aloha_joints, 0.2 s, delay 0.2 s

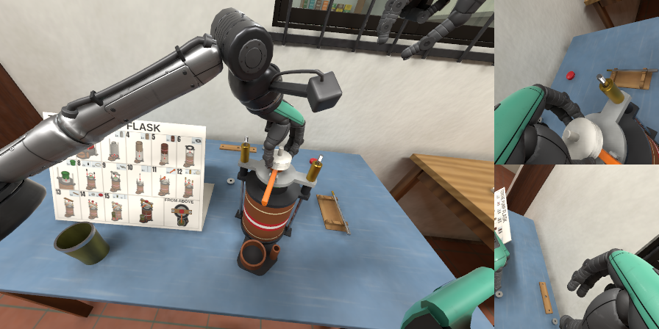R joints 141 88 -76 98 118 -85 -12, 433 -374 471, 28 20 -94, 77 54 35, 30, tips 15 24 124, 24 69 126, 6 69 125, -10 40 66, -22 39 59. L joints 99 2 -65 93 73 -79 20, 429 -197 263, 1 -1 -100, -38 92 -2, 42, tips 15 -17 124, 24 -75 125, 7 -74 125, -10 -43 56, -22 -42 51. Torso joints 162. Base. Head -19 27. Camera 188 -29 472, 71 -29 -64, -31 -95 7
[1.728, 0.038, -1.136, 1.626, 1.279, -1.384, 0.349, 0.44, 0.015, -0.017, 0.124, 0.024, -0.075, 0.125, 0.007, -0.074, 0.125, -0.010, -0.043, 0.056, -0.022, -0.042, 0.051, 2.459, 1.533, -1.322, 1.715, 2.058, -1.483, -0.203, 0.32, 0.015, 0.024, 0.124, 0.024, 0.069, 0.126, 0.006, 0.069, 0.125, -0.010, 0.040, 0.066, -0.022, 0.039, 0.059, 0.162, 0.000, 0.000, 0.000, -0.327, 0.474]

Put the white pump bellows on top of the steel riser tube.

[1.712, 0.043, -1.158, 1.642, 1.252, -1.369, 0.352, 0.29, 0.018, -0.046, 0.116, 0.022, -0.060, 0.122, 0.006, -0.060, 0.121, -0.011, -0.043, 0.056, -0.022, -0.042, 0.051, 2.458, 1.530, -1.323, 1.708, 2.058, -1.483, -0.207, 0.32, 0.015, 0.024, 0.124, 0.023, 0.070, 0.126, 0.006, 0.069, 0.125, -0.010, 0.040, 0.065, -0.021, 0.039, 0.059, 0.161, 0.000, 0.000, 0.000, -0.326, 0.474]
